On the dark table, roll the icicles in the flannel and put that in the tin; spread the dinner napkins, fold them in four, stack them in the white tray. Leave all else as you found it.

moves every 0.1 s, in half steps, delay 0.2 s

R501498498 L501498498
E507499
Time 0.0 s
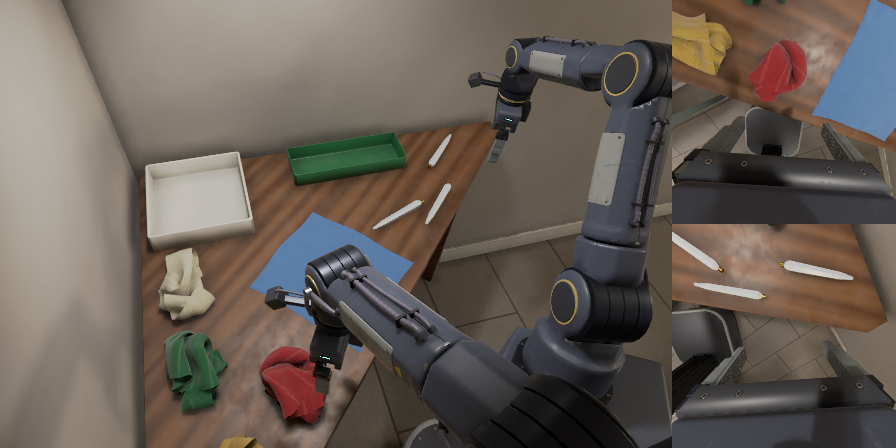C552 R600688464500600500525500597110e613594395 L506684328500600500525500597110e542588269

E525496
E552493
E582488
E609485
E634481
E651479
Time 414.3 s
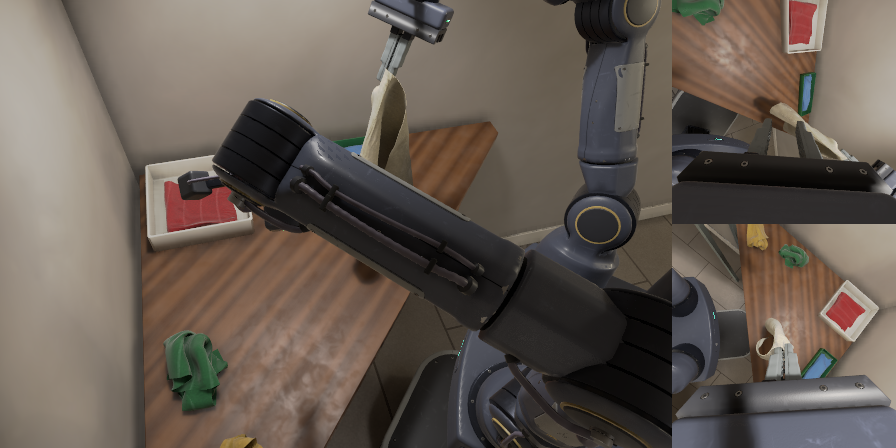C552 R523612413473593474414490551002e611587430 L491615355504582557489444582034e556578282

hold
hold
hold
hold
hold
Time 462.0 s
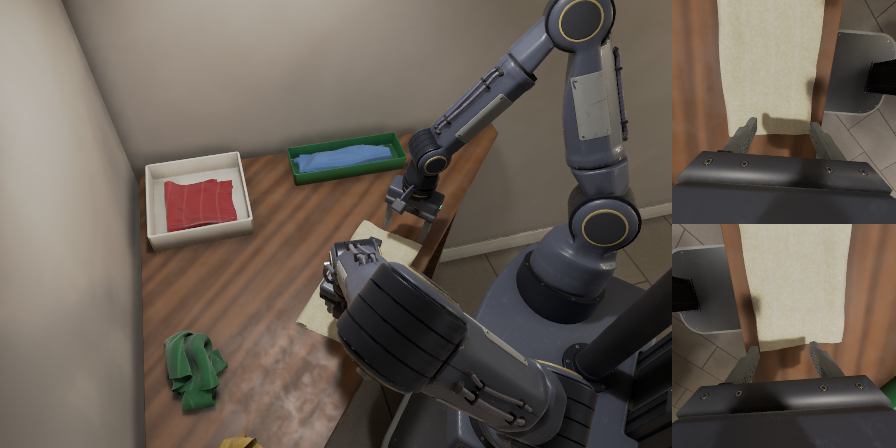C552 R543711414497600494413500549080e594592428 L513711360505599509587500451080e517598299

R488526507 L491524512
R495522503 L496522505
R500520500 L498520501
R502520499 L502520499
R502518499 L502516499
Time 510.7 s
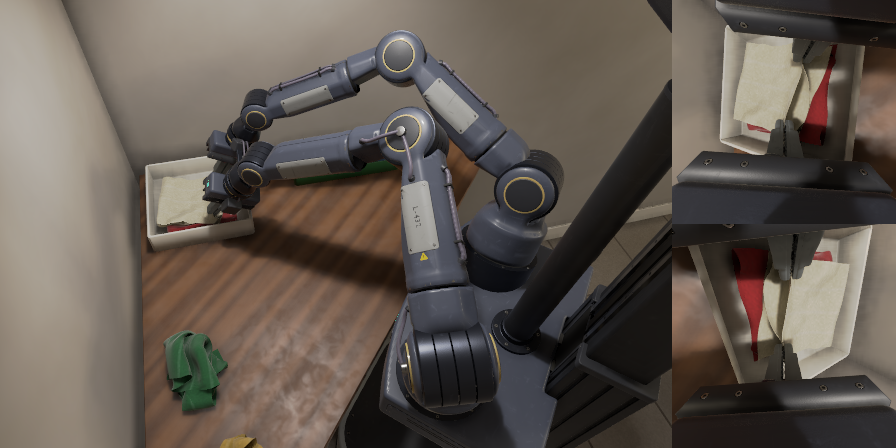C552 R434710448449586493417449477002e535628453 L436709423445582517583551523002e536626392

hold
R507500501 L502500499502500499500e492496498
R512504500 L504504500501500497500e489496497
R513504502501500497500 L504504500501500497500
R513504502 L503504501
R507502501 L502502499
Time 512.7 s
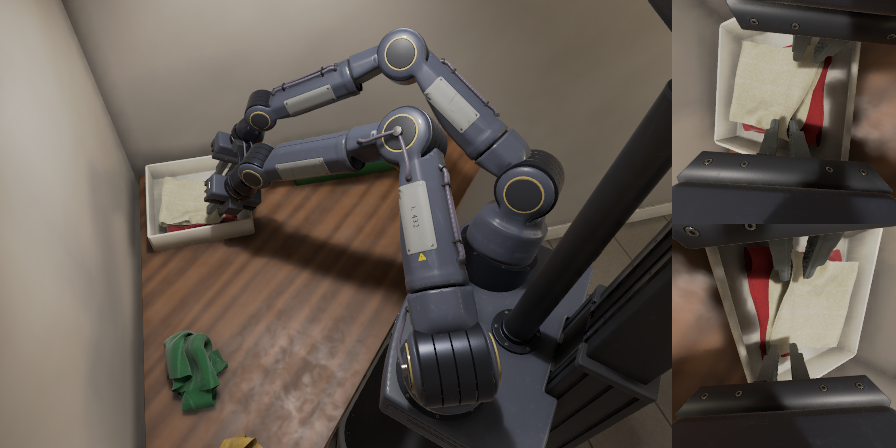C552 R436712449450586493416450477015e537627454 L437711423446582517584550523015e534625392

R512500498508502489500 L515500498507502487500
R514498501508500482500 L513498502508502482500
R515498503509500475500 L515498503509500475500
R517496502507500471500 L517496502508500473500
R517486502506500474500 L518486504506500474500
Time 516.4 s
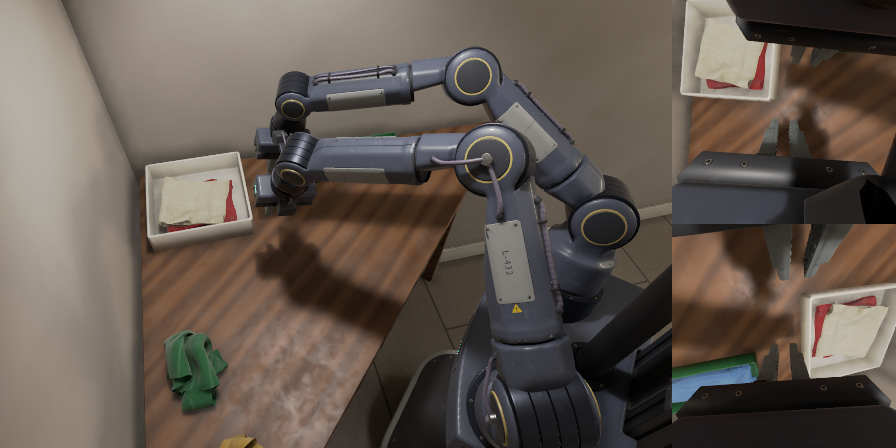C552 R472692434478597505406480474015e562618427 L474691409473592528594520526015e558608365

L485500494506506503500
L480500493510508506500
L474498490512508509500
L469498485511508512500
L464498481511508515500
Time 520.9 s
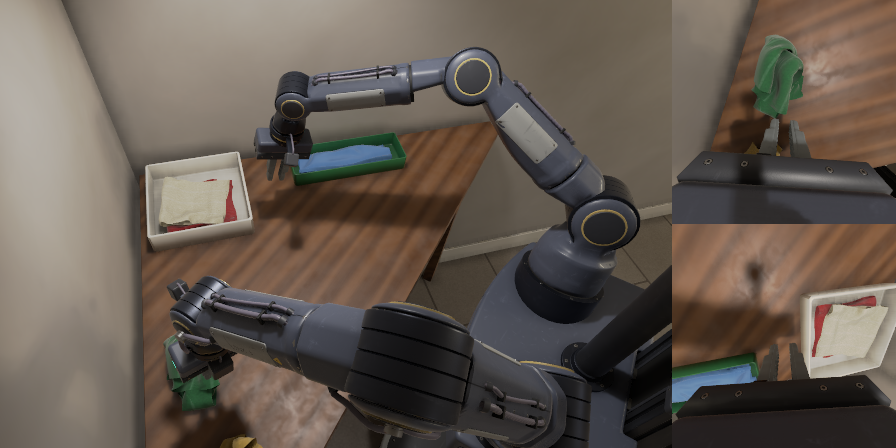C552 R472692434478597505406480474015e562618427 L456696325487599505581508558015e520595288

R563476511483520503500 L497516499499492498500
R575474511481522504500 L496518500501492497500
R579472511480524504500 L496524500501490497500
R576472506477524504500 L495524498499490498500
R575474499477524504500 L496522500499492498500
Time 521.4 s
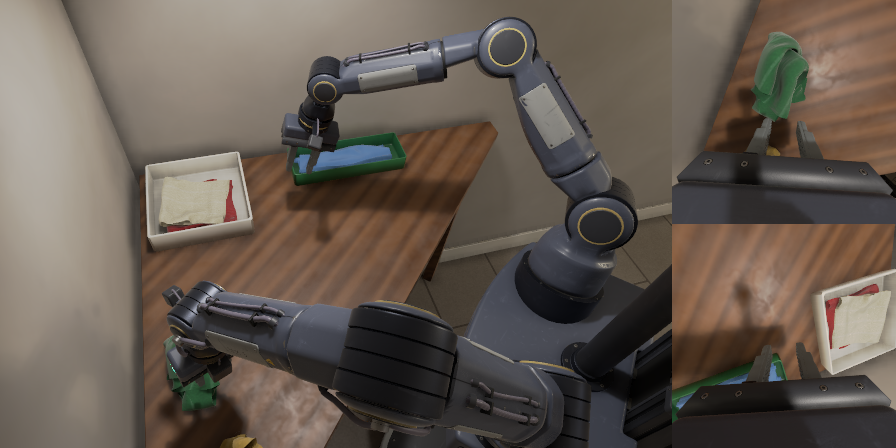C552 R489686437475597494403474496034e579606436 L454701325489599504577506564036e517598290

R571476492475520505500 L496520500501494497500
R562480484472514507500 L497518499
R557482480471512509500 L497518499
R554484474471512509500 L500516500
R554484470469510510500 L502516499
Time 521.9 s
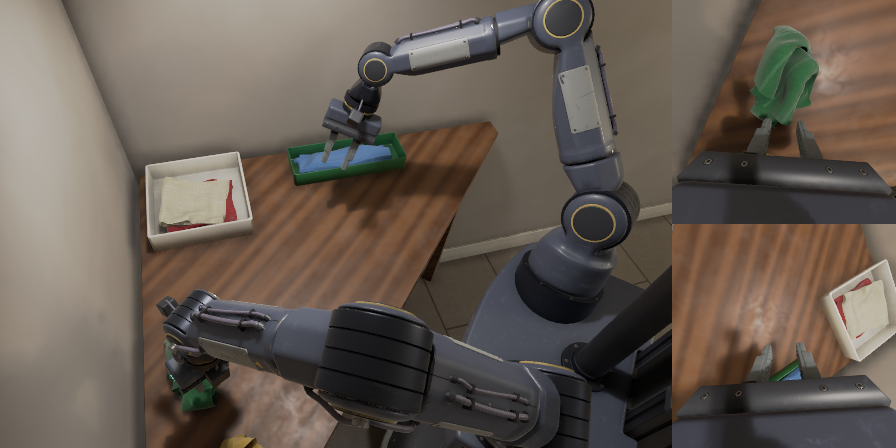C552 R507680434466591476407470520034e600598441 L453707325490599504574505567036e513602292

R554484470469510510500 L502516499
R556484469471512509500 L500518500
R554486470471512509500 L500518500
R552486471471510509500 L499516498
R552486471471510509500 L499516498
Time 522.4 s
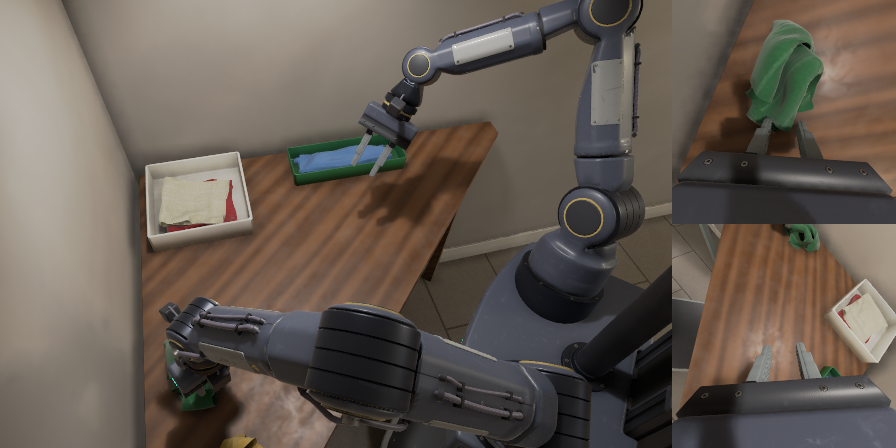C552 R521676426455579458412470537034e615595442 L453712325490599504574505567036e511604293

R544486473474508507500 L500514500
R533490482482506505500 L502510499
R519494489490504503500 L502504499
hold
hold
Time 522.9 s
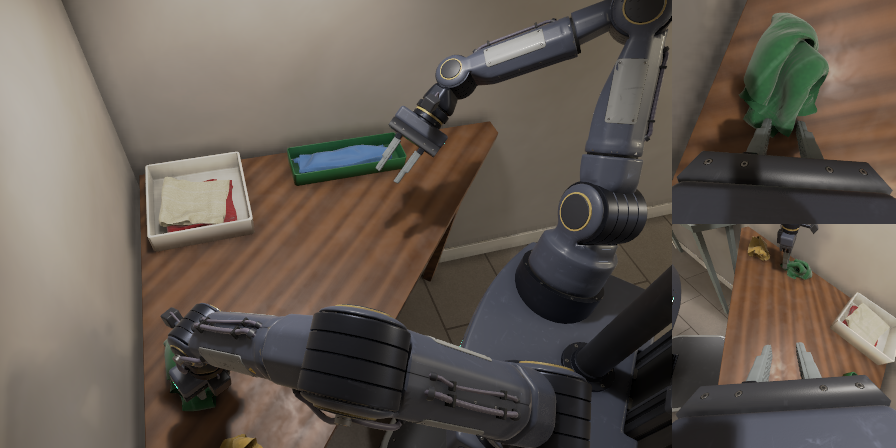C552 R532673420446565446418473551034e629594442 L452716325490599504574505567036e509606293

hold
hold
hold
R502500499
hold
hold
L500498500500498500496
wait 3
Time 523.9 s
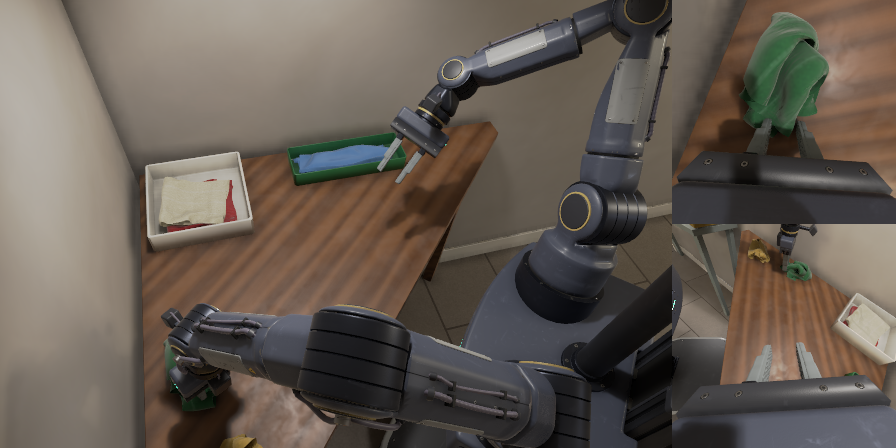C552 R532673420446564446418474551034e630594442 L452716325490599503573505568036e509606293

L502500499500502500496
hold
L502498499500500500496
hold
L502498499500500500496
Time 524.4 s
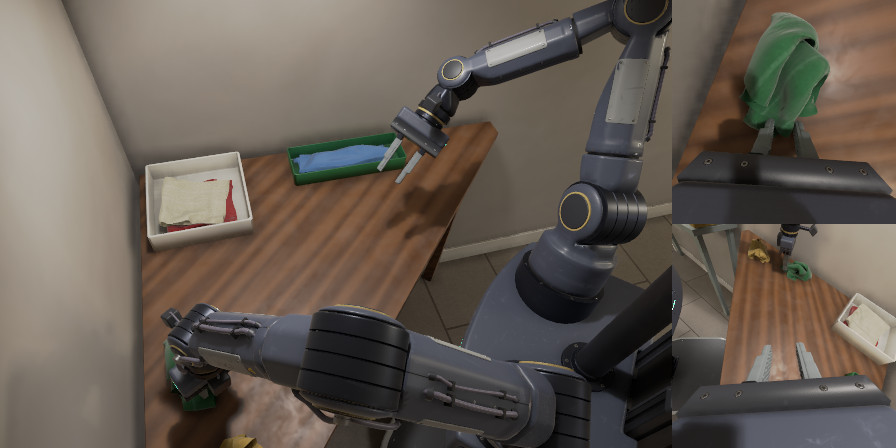C552 R532673420446564446418474551034e630594442 L452716325490599503574505567028e509606294

hold
L502498499501500502496
hold
L502498499500500500496
hold
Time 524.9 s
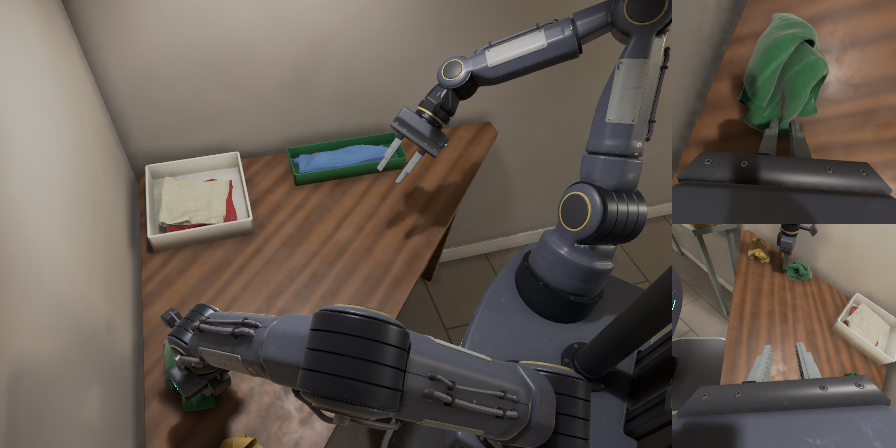C552 R532673420446564446418474551034e630594442 L452716325490599504574505567016e509606293

L502500499500500500497
hold
L502498499500500500497
hold
L500498500500500500497
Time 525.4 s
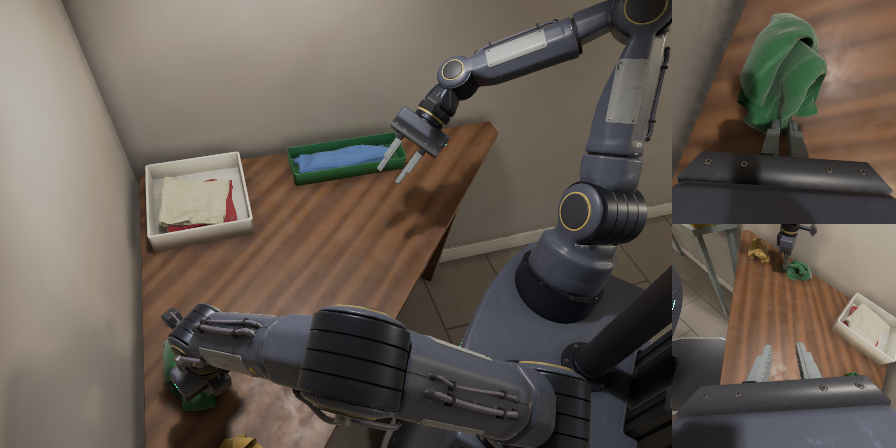C552 R532673420446564446418474551034e630594442 L452716325490599504574505567005e509606293

hold
hold
hold
L504482500501498502500
L506464503501496502505
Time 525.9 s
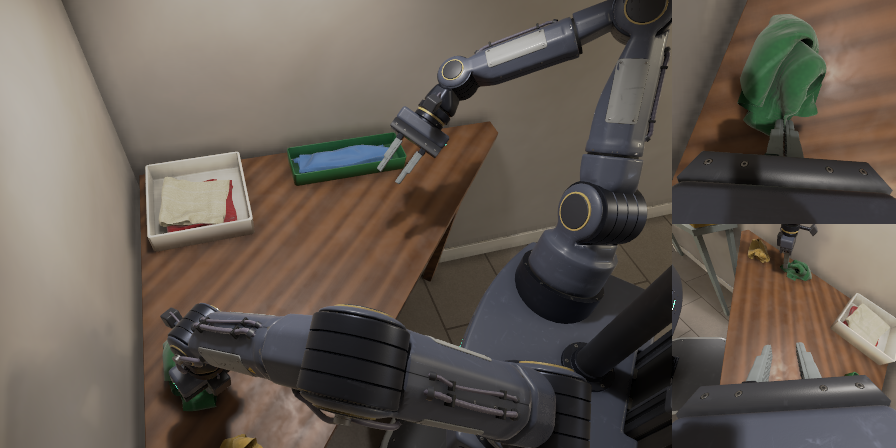C552 R532673420446564446418474551034e630594442 L452716325490599503574505567002e509606293

L507444505503494501500
L508430507503494501500
L510426506503494501500
L511426508503492501500
L512426509503492501500
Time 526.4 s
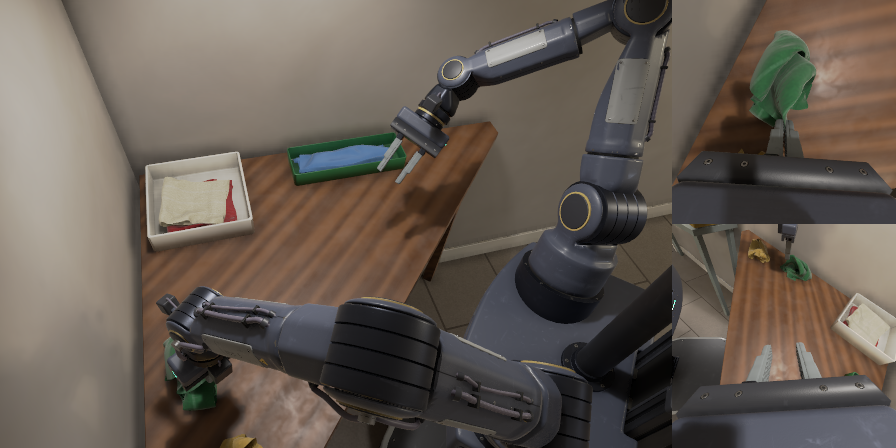C552 R532673420446564446418474551034e630594442 L454701327489599505570504571002e517598291

L513424511504492500500
L519422517506486499500
L525422520507478496500
L532418528510474494500
L535416531510472494500
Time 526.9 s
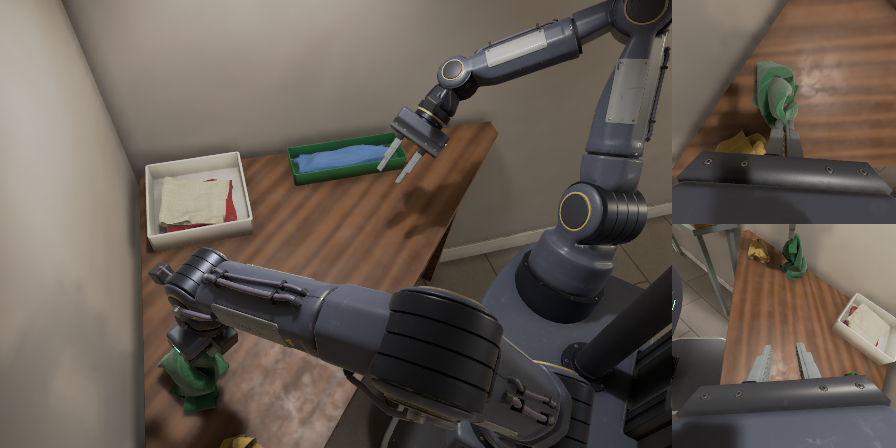C552 R532673420446564446418474551034e630594442 L458682330488599508562501578002e525591290

L537416534510472494500
L537418534512472493500
L537416534512472493500
L536416532510472494500
L537416534510472494500
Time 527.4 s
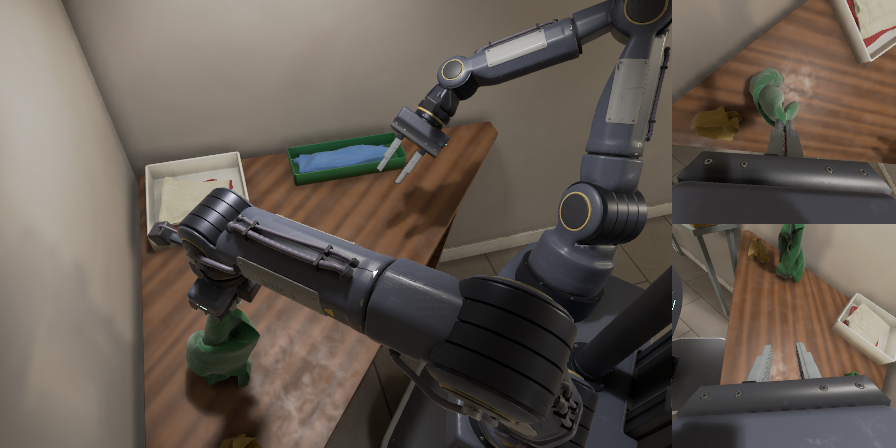C552 R532673420446564446418474551034e630594442 L467659339491598515539489591002e536584288

L537418534510472494500
L539422538512472493500
L539428538511472491500
L536444532509470491500
L533456530507468487500
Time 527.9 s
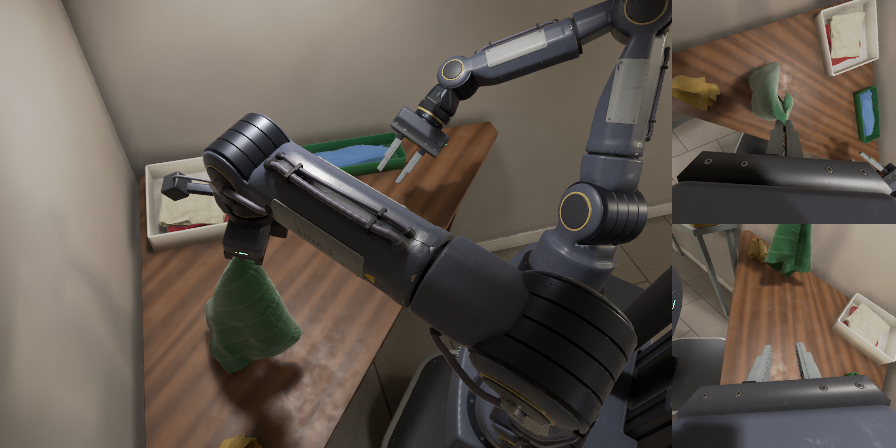C552 R532673420446564446418474551034e630594442 L479635350492597524510477597002e544581287

L532462528506470485500
L533464530507470487500
L533466530507470487500
L533466530507468487500
L534466532506468485500
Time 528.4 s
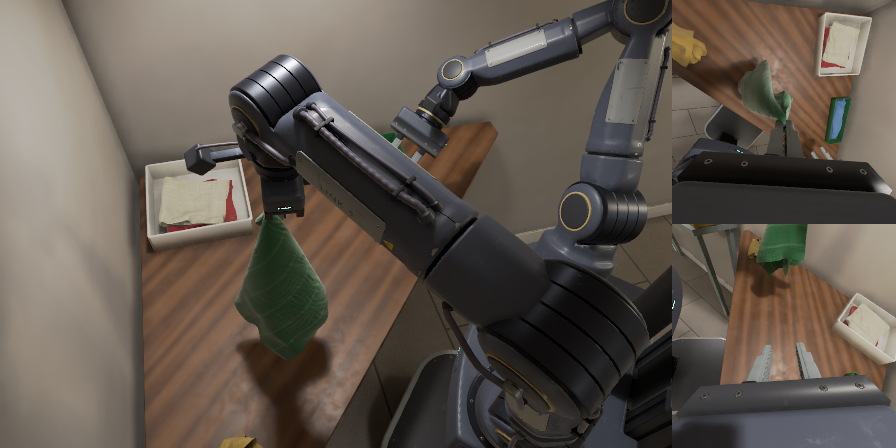C552 R532673420446564446418474551034e630594442 L487624359496596528478472593002e546580289

L534466532506470485500
L534466532507470487500
L533470530507472487500
L526476522506478490500
L517484514503486494500
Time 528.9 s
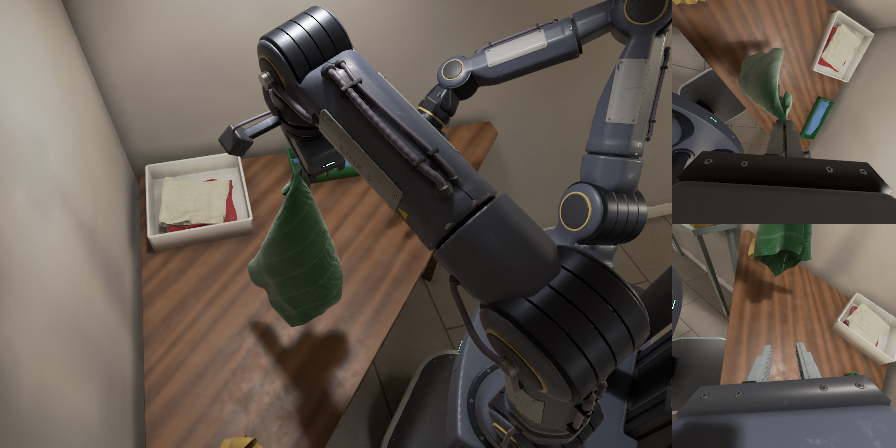C552 R532673420446564446418474551034e630594442 L496615368500595532448472581002e546579292

L510490506503492496500
hold
hold
hold
hold
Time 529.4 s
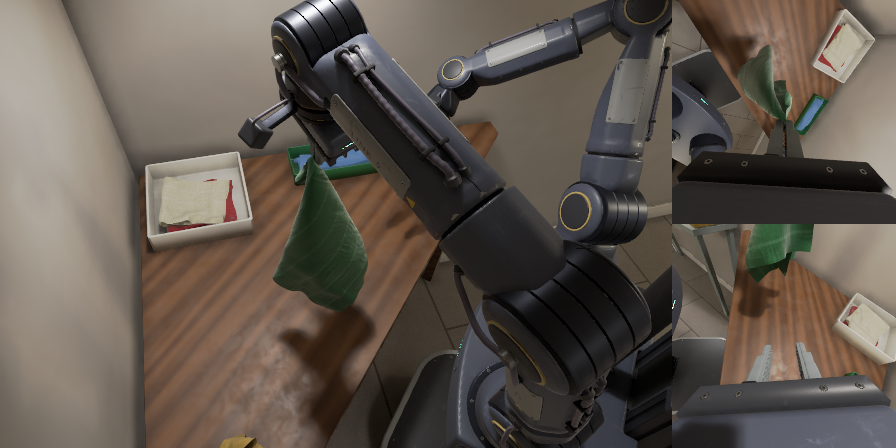C552 R532673420446564446418474551034e630594442 L498613370500594534442473577002e547579292

L501498497
L500498496
hold
hold
hold
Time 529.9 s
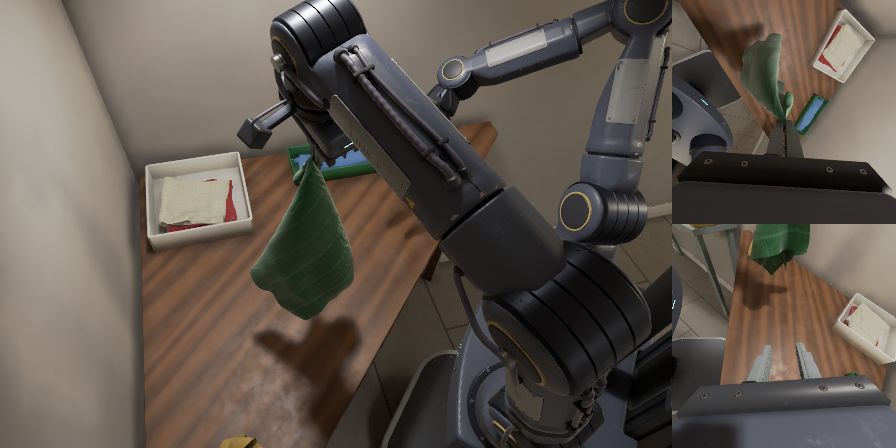C552 R532673420446564446418474551034e630594442 L498613370500594534442473577002e547579292

hold
hold
hold
hold
hold
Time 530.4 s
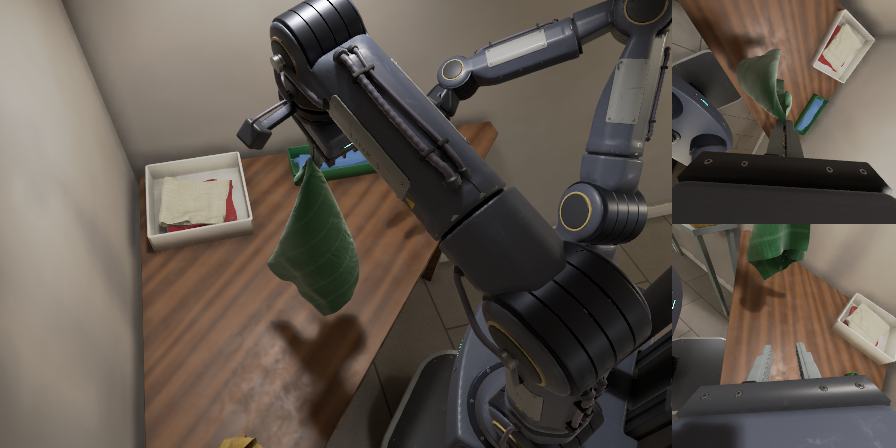C552 R532673420446564446418474551034e630594442 L498613370500594534442473577002e547579292

hold
hold
hold
hold
hold
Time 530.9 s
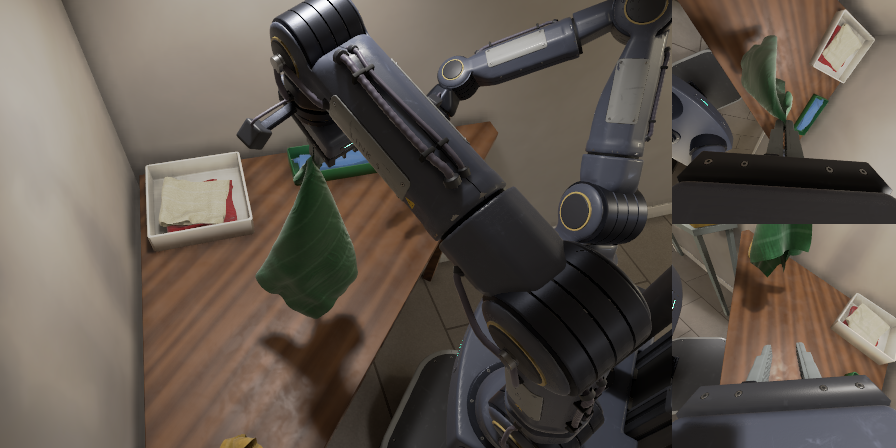C552 R532673420446564446418474551034e630594442 L498613370500594534442473577002e547579292

hold
hold
hold
hold
hold
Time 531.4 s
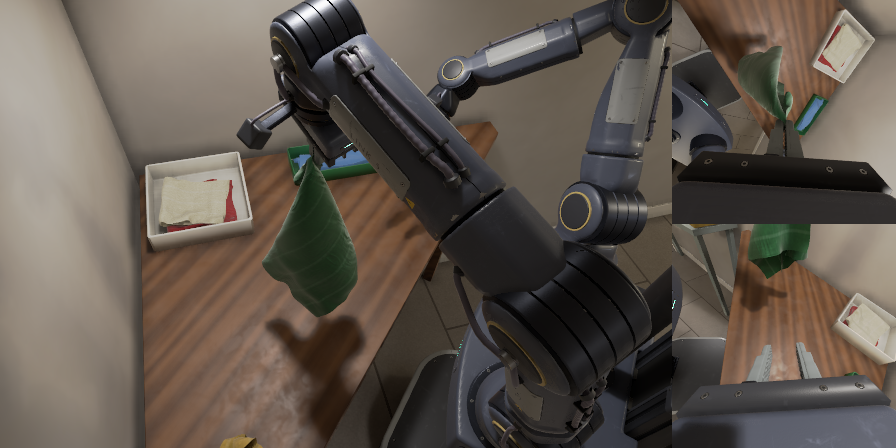C552 R532673420446564446418474551034e630594442 L498613370500594534442473577002e547579292

hold
hold
hold
hold
hold
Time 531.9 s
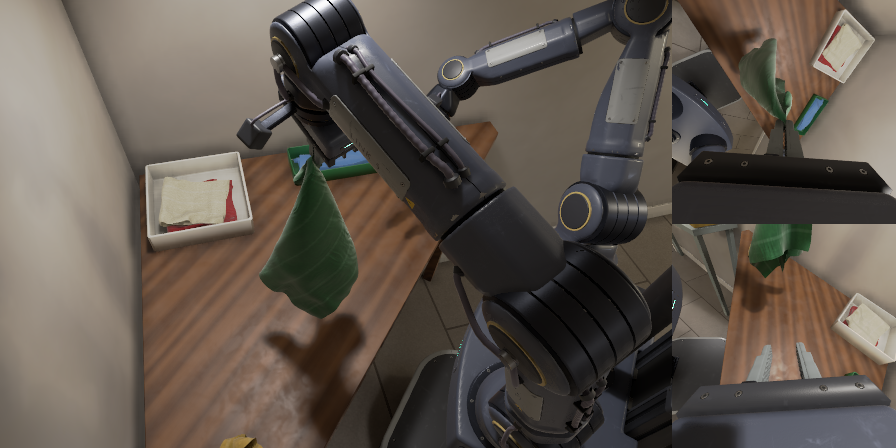C552 R532673420446564446418474551034e630594442 L498613370500594534442473577002e547579292

hold
hold
hold
hold
hold
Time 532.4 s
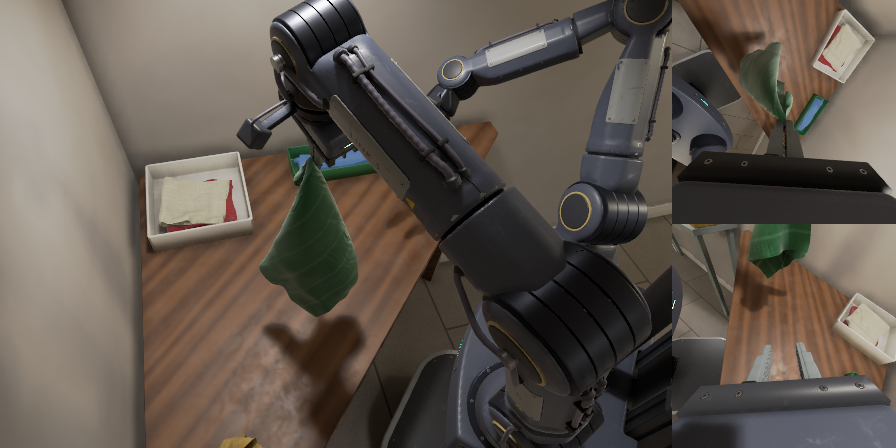C552 R532673420446564446418474551034e630594442 L498613370500594534442473577002e547579292

hold
R496496493494500501500 L501500497500506500500
R490492487486500503500 L501500497501512502500
R484488479478500505500 L502500499500518500500
R479486470473500508500 L503498498500526500500
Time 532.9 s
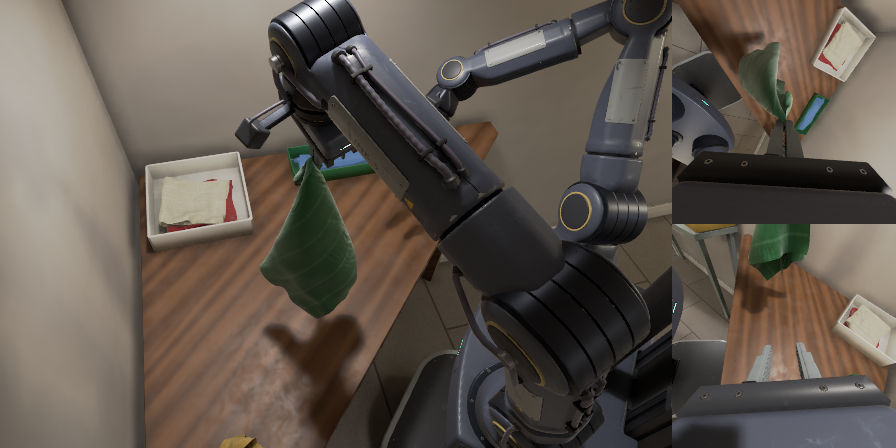C552 R531673419445562444418475552034e629594442 L498613370501594534445472579002e546579292

R475484468466500510500 L501498497500530500500
R475482468466500510500 L501498497500528500500
R476482465466500510500 L502500499500530500500
R476484465466500510500 L503500498500530500500
R474484466466500510500 L502500499500530500500
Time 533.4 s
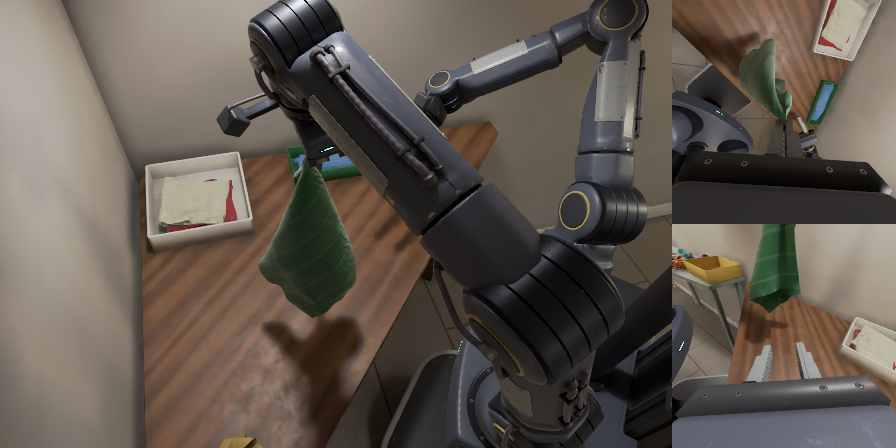C552 R525669411442539429420484557034e627605453 L498613370509594533466472590002e543580295

R475482468468502509500 L501498497500530500500e476510511
R477482467469502510500 L501498497500528500500
R478484469469500510500 L503498496500526500500
R482488476474500507500 L502500499500522500500
R489492483484500504500 L501500497500514500500
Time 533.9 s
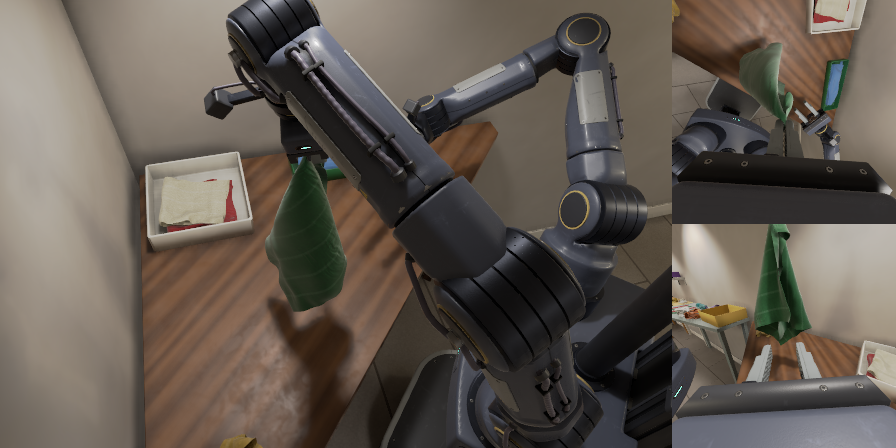C552 R517664401439507421421497561034e621627465 L498613370519594528495472596002e537583298

R496496489 L503498496500508500500
R500496496498500501500
hold
hold
hold
